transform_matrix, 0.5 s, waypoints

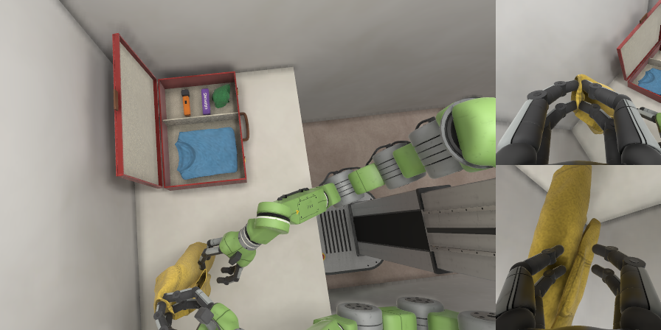R 623 19 353, 66 44 -61, -69 69 -24, 42, tips 19 -29 146, 18 29 147, -18 29 146, -18 -29 146. L 684 54 620, 79 -36 -50, -60 -64 -48, 0, tips 19 9 145, 18 -6 143, -18 -8 144, -18 7 144. Base. Camera 515 -77 1257, -2 -19 -98, -99 12 -1
right matrix: -0.315 -0.686 0.656 0.623 -0.580 0.686 0.439 0.019 -0.751 -0.242 -0.614 0.353; gripper: 0.042; thumb: 0.019 -0.029 0.146; index: 0.018 0.029 0.147; middle: -0.018 0.029 0.146; ring: -0.018 -0.029 0.146
left matrix: 0.145 -0.596 0.790 0.684 -0.678 -0.641 -0.360 0.054 0.721 -0.483 -0.497 0.620; gripper: 0.000; thumb: 0.019 0.009 0.145; index: 0.018 -0.006 0.143; middle: -0.018 -0.008 0.144; ring: -0.018 0.007 0.144
base: 0.000 0.000 0.000

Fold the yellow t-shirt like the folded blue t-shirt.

right matrix: -0.315 -0.686 0.656 0.637 -0.580 0.686 0.439 0.037 -0.751 -0.242 -0.614 0.359; index: 0.018 0.029 0.146
left matrix: 0.144 -0.596 0.790 0.683 -0.678 -0.641 -0.360 0.054 0.721 -0.484 -0.496 0.620; thumb: 0.019 -0.010 0.135; index: 0.018 0.018 0.129; middle: -0.018 0.018 0.129; ring: -0.018 -0.019 0.130
